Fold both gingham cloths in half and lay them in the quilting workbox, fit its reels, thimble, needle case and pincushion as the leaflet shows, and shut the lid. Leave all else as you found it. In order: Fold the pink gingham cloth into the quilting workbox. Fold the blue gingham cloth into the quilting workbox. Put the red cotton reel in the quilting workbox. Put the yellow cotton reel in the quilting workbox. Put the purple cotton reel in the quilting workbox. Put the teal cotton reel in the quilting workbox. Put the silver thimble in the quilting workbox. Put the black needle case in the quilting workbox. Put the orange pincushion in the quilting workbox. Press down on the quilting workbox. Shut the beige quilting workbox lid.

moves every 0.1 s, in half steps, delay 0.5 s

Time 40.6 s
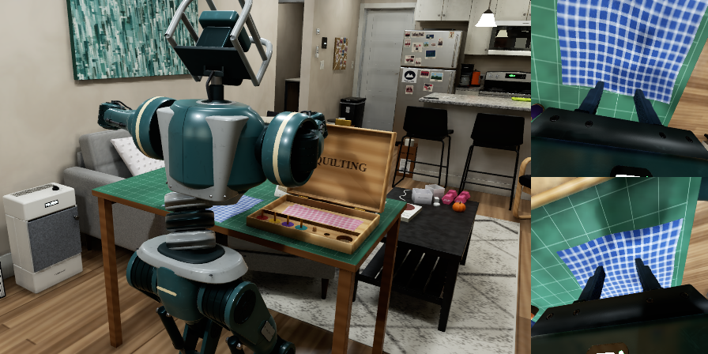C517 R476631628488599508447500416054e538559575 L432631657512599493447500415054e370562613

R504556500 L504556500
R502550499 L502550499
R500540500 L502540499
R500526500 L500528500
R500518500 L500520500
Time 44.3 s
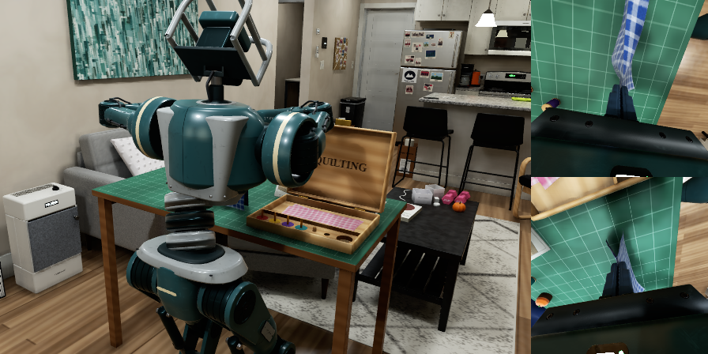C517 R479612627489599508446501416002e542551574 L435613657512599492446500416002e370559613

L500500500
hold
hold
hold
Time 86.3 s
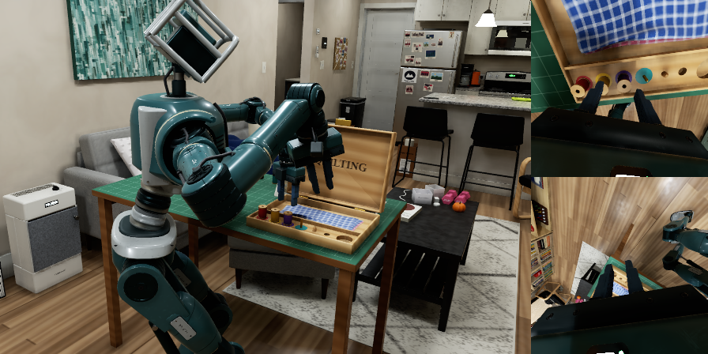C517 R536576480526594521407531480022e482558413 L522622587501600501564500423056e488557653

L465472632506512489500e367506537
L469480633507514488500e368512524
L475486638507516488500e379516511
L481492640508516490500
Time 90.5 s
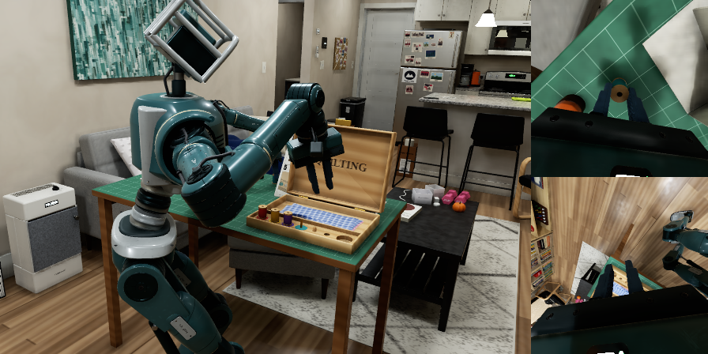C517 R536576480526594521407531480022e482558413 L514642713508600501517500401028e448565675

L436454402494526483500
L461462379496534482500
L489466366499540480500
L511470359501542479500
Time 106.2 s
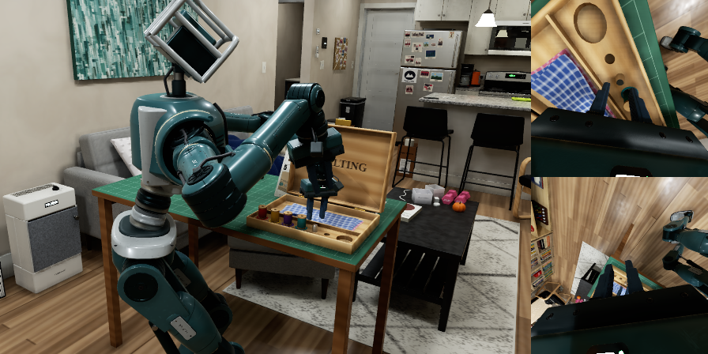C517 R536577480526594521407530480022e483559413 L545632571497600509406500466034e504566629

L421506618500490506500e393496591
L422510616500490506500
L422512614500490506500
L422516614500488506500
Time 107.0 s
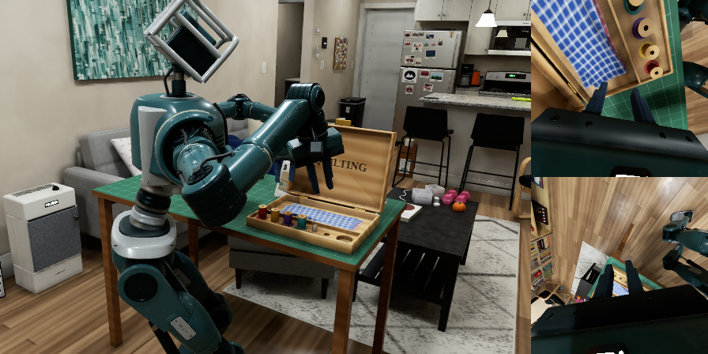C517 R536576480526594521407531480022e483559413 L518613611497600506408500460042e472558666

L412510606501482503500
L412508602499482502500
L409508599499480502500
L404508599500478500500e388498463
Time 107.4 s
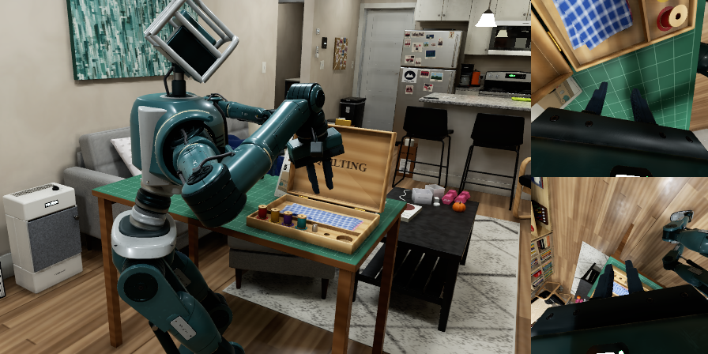C517 R536577480526594521407530480022e482559413 L501616635493600505412496452042e444560676

L401506596502476501500e394500457
L401504592500474500500e410500455
L398502588500474500500e419500454
L396502588501474498500e429500451
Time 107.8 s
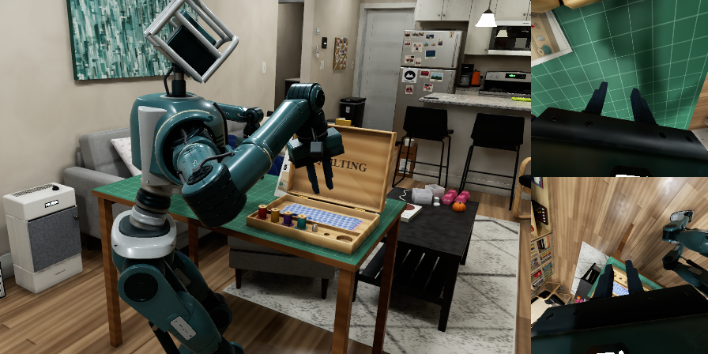C517 R536576480526594521407530480022e482559413 L483618657491600503419495442042e415559675

L395502585503472499500e440502455
L392504586503472499500
L392504586503476499500
L392504586503478497500e471502475
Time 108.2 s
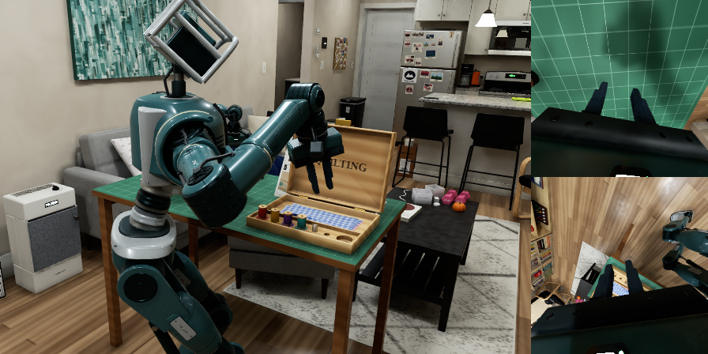C517 R536576480526594521407531480022e483559413 L462620677491600501430494429042e393559666

L393508584503480497500e482506481
L393510583503484497500e490504492
L402510577503488497500e499504497
L416510567505492498500e502508501
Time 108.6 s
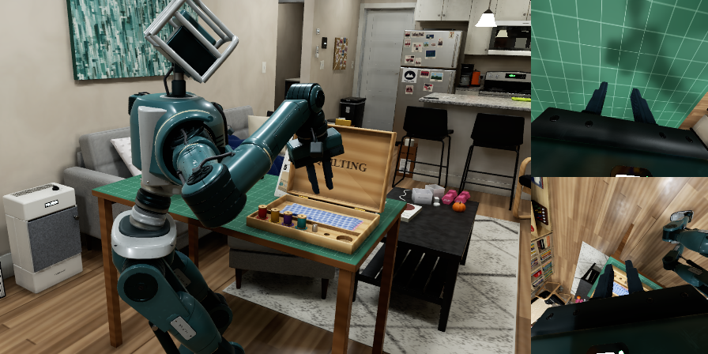C517 R536577480526594521407530480022e482559413 L440620695492600499446495416042e380559656

L438510552504494499500
L461506532
L481502518
L493500508
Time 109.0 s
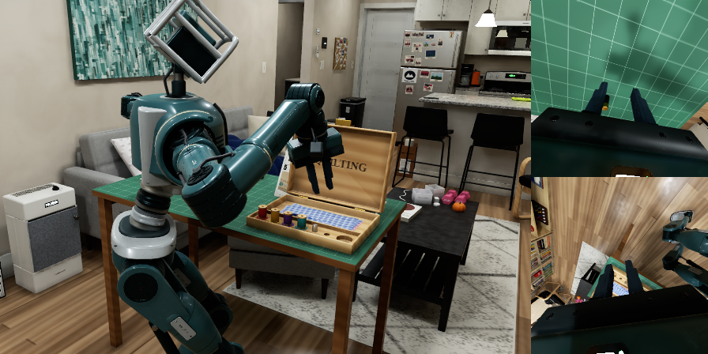C517 R536577480526594521407530480022e483559413 L417622712494600499458497409042e376559652

hold
hold
L492524504
L483548506
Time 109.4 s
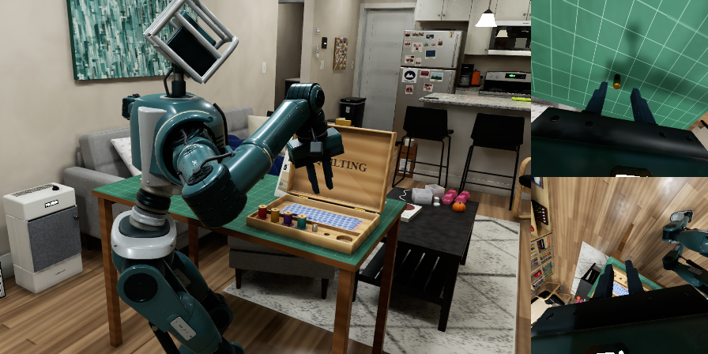C517 R536576480526594521407530480022e483559413 L403624723496600501463499407042e377560653

L485562505501500498500
L493564502e505524504
L498554499e505526504
L500540500e505518504
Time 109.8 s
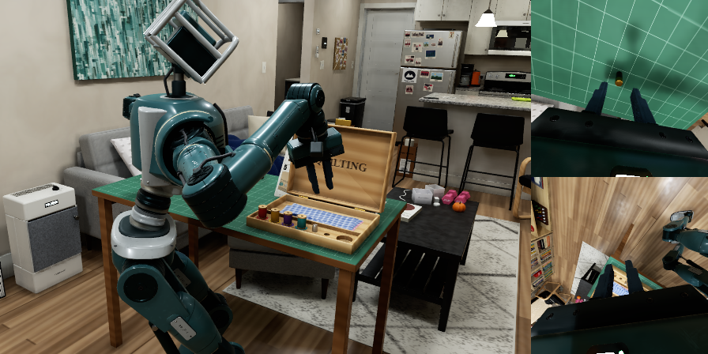C517 R536576480526594521407531480022e483559413 L402624724496600501462499407042e377560653

L500520500
L500506500
hold
L500500500500500500467
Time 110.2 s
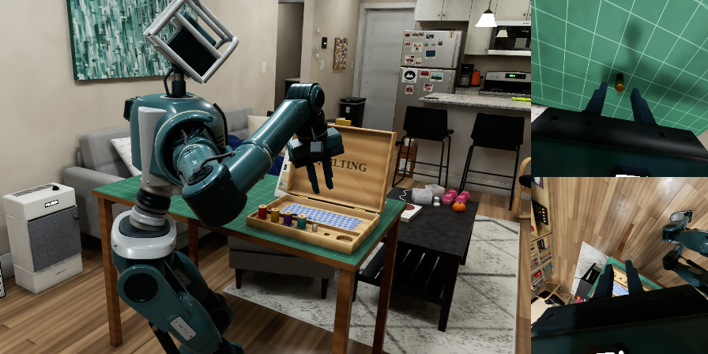C517 R536576480526594521407531480022e483559413 L399635725496600501462500407042e378564654

hold
hold
hold
hold
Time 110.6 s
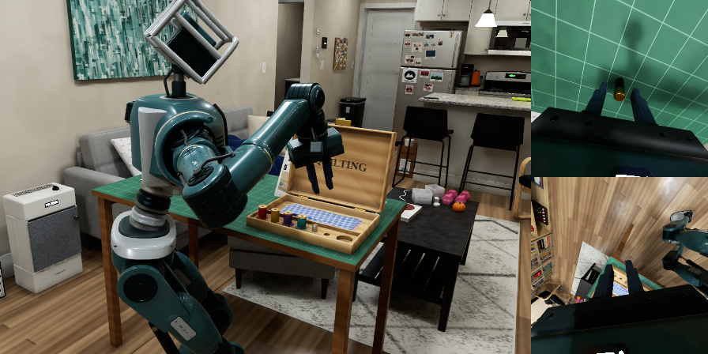C517 R536576480526594521407530480022e483559413 L399641725496600502462500407042e379566655

hold
hold
hold
L502474501
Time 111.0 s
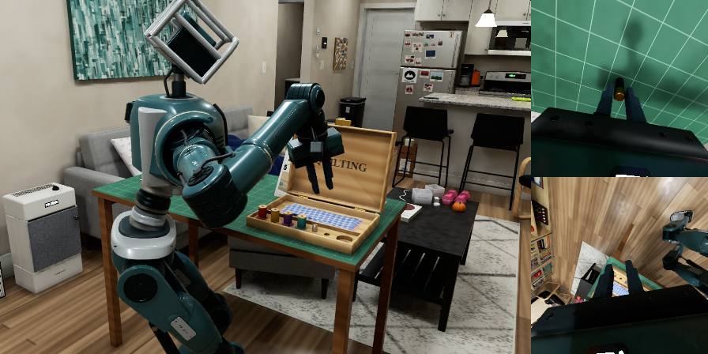C517 R536576480526594521407531480022e483559413 L399641725496600502462500407018e379566655

L510450497
L537444475
L568456453497500501500e489484490
L596474435496502501500e495490496
L610490425496502501500e500496500
L613500418496502501500e506500506
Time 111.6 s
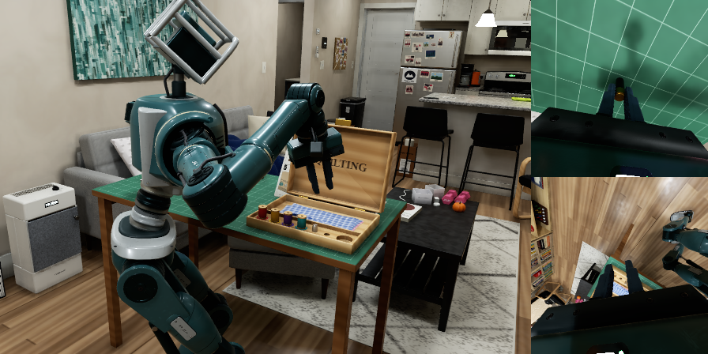C517 R536576480526594521407530480022e483559413 L399639725496600502462500407017e379565654

L614498416e515496516
L612498415e525496524
L610496414496500501500e528502527
L609494412e540500536
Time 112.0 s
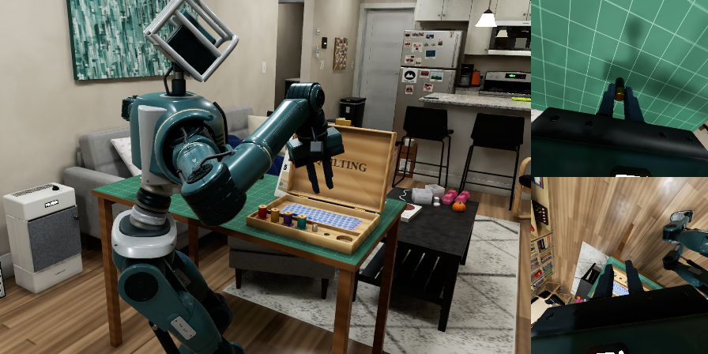C517 R536576480526594521407531480022e482558413 L412629717496600501462499408017e376561652

L607494411e548502539
L606492409e559502543
L606490409e570498547
L603492405498502499500e583498547
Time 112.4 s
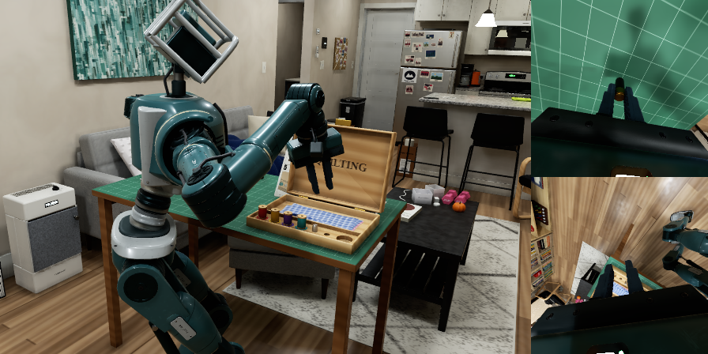C517 R536577480526594521407530480022e483559413 L435629700495600500461498408017e379561655

L601492405
L596492405
L595494403
L596494401
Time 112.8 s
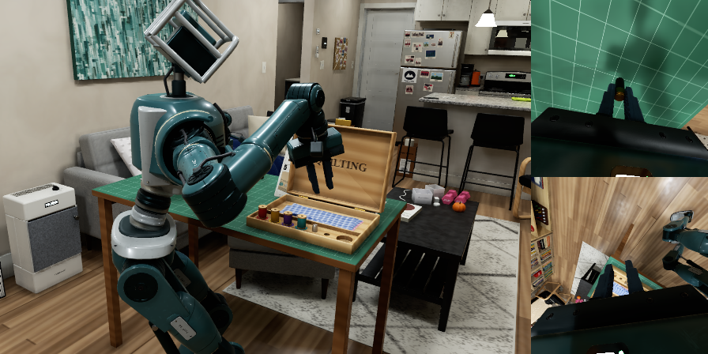C517 R536576480526594521407531480022e483559413 L458628681495600499461497408017e389561663

L594494400500500500500
L593494397e643492505
L592496399e646490491
L592496399500500500500e641490475
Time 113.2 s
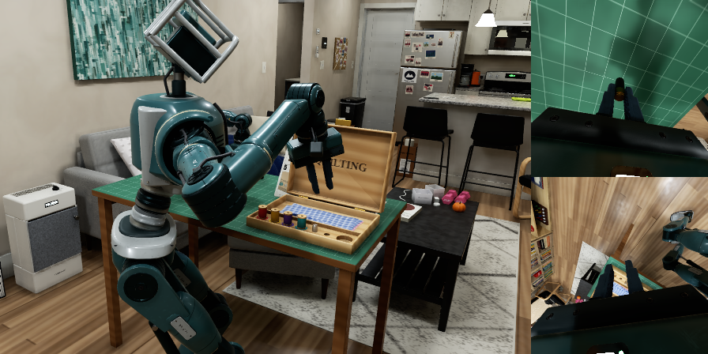C517 R536576480526594521407530480022e483559413 L479626662495600499460497408017e408560673

L591496397
L590494394500502500500
L588496392
L586498393
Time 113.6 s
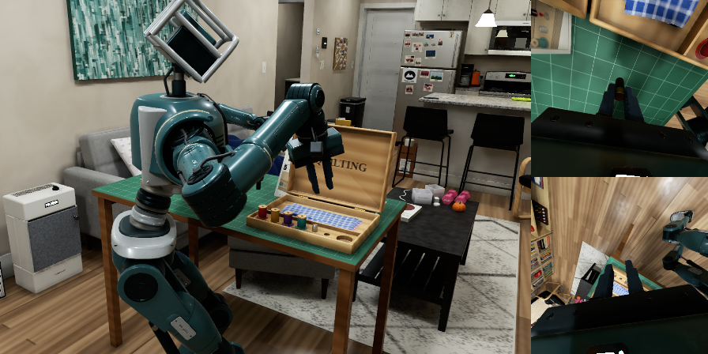C517 R536576480526594521407531480022e482558413 L499625641494600499460497408017e436559676

L584500392
L581502389501500498500e599502410
L580504386e593500397
L575506387501500496500
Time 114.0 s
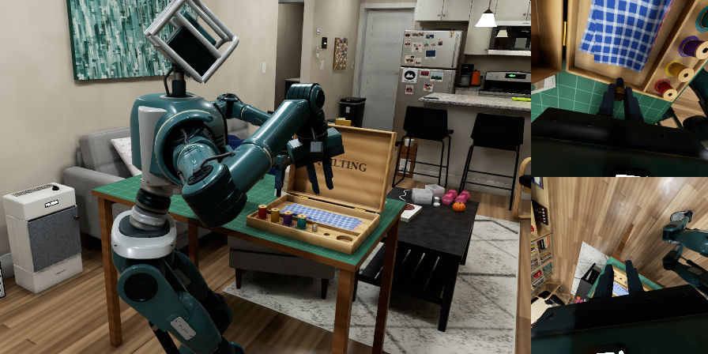C517 R536576480526594521407530480022e483559413 L518624619494600500460497409017e466558669

L571508387501500496500
L560508400
L546506419
L530506447
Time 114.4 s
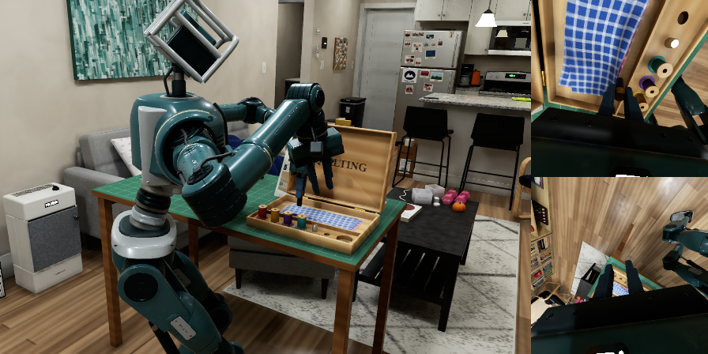C517 R536576480526594521407531480022e483559413 L536624596494600500460497409017e489559652

L518504468501500498500
L509502488
hold
hold
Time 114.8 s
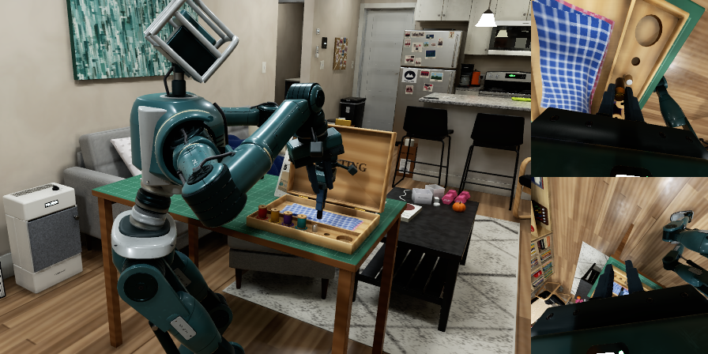C517 R536576480526594521407530480022e483559413 L549625575495600501460499409017e504561629

hold
hold
L501504503
L501508503
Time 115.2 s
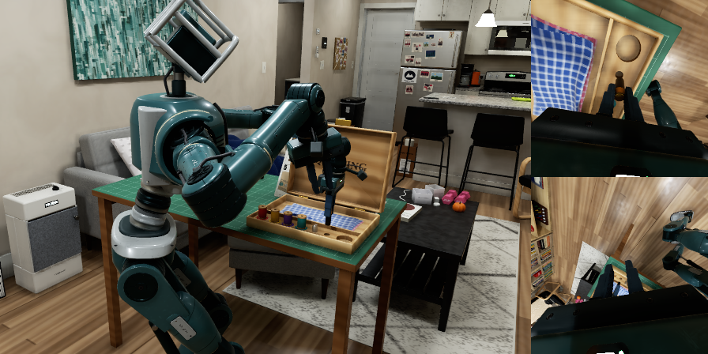C517 R536577480526594521407530480022e483559413 L554626564496600502460500409017e507561620

L501518503
L500526500
L500530500
L500530500
L500530500
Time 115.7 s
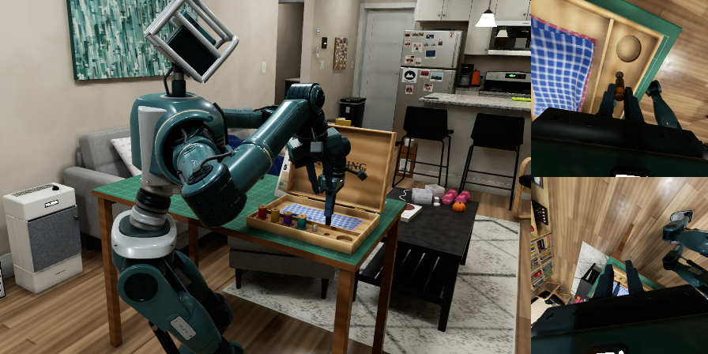C517 R536576480526594521407531480022e483559413 L554626565496600501460500409017e507562620

L500528500
L500526500
L500528500
L500516500
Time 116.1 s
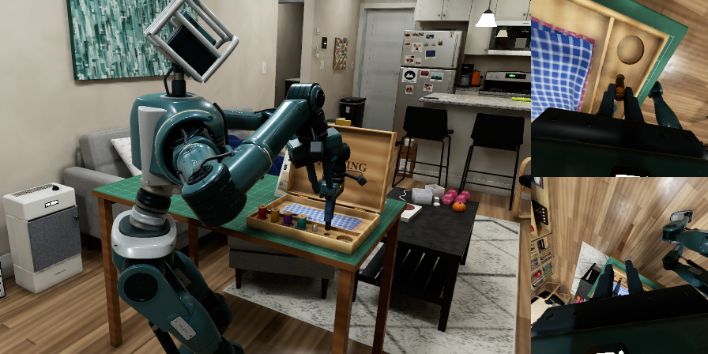C517 R536576480526594521407530480022e482559413 L555631565496600502460500409017e507564620

hold
hold
L500508500500500500510
L500508500500500500509
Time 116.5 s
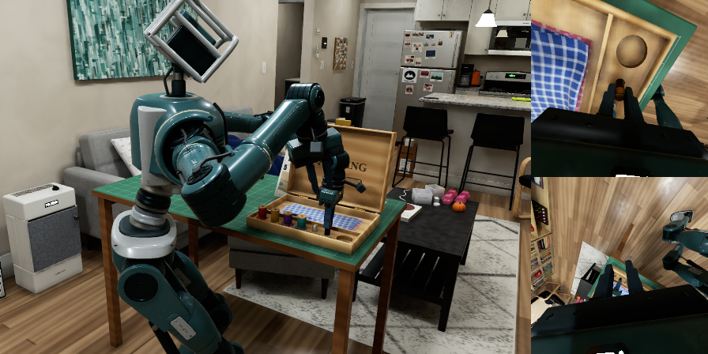C517 R536576480526594521407531480022e482559413 L554637565496600501459500409017e507567619

hold
hold
L500494500
L502474501
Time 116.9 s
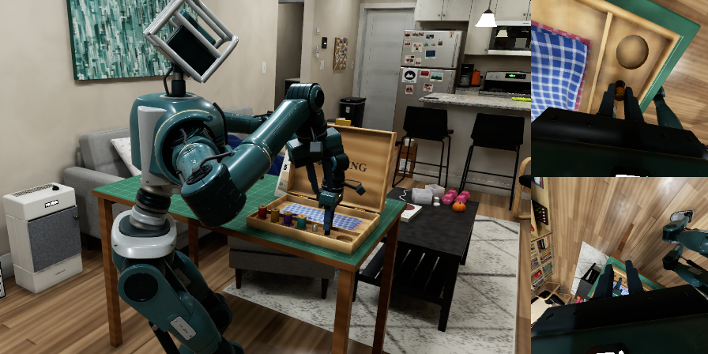C517 R536576480526594521407531480022e482559413 L554638565496600502460500409017e507568619

L499450504500500500540
L485424518499500497540
L465414538499498497540
L444420565499496496537
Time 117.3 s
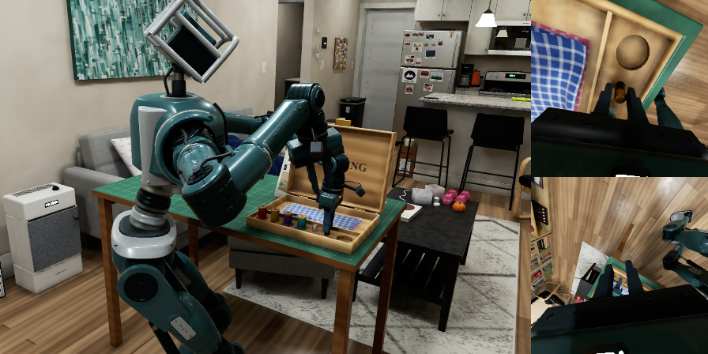C517 R536576480526594521407530480022e483559413 L554639565496600502460500409026e507568618

L426436586499494496500
L421454601498492495500
L422466608498492495500
L425474613496490494500
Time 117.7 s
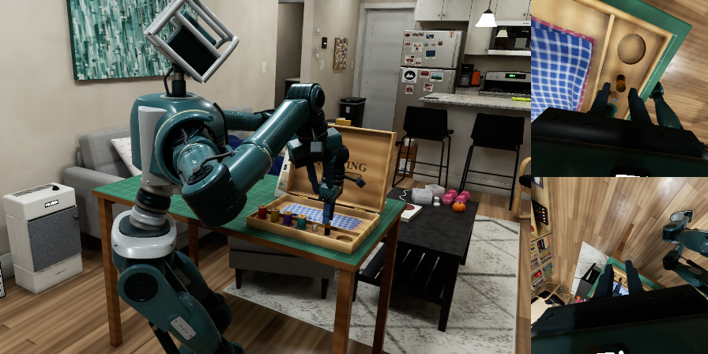C517 R536577480526594521407530480022e483559413 L553629566497600501459500409037e507563622

L426478616495488496500e387486599
L429482619495488496500
L432484618496488494500
L434486618496486494500
